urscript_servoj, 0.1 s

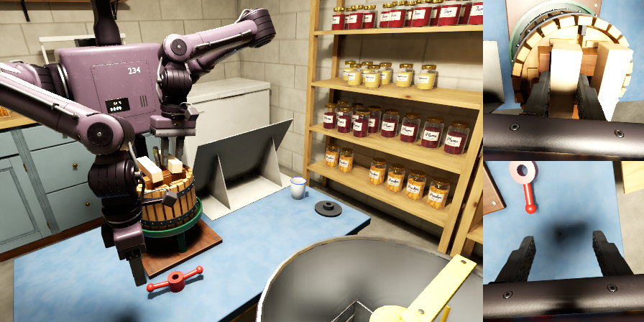R joints 109 23 -128 84 -61 21 -108, 549 -152 152, 0 0 -100, 98 -20 -1, 64. L joints 117 33 -101 128 -66 18 9, 350 27 270, 0 -21 -98, 0 -98 21, 27. Torso joints 673. Base. Camera 1048 -224 584, -75 52 -41, 59 81 -5
servoj([1.9015, 0.3935, -2.2306, 1.4630, -1.0711, 0.3593, -1.8841]) # right
rq_move(107) # right
servoj([2.0428, 0.5676, -1.7681, 2.2267, -1.1586, 0.3194, 0.1539]) # left
rq_move(192) # left
set_torso([0.673])
set_base([0.000, 0.000, 0.0000])

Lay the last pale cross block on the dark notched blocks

servoj([1.9013, 0.3946, -2.2310, 1.4629, -1.0704, 0.3593, -1.8850]) # right
servoj([2.0540, 0.5110, -1.7716, 2.2022, -1.1906, 0.3322, 0.1718]) # left
rq_move(255) # left
set_base([0.000, 0.000, -0.0003])
